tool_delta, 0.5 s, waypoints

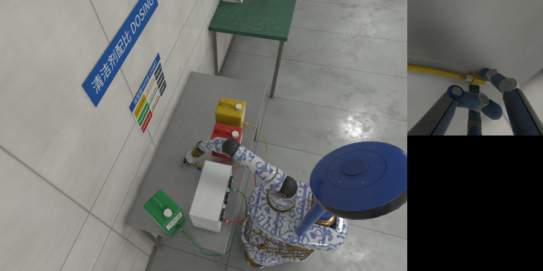R -250 1744 863, -50 87 -1, -87 -50 -1, 24, tips 0 28 102, 16 8 152, -13 5 150. Base. Camera 2559, -6 85 53, 100 8 0

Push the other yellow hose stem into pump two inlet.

R501505490501500500484t500500500i488492495m513495494 B500500500
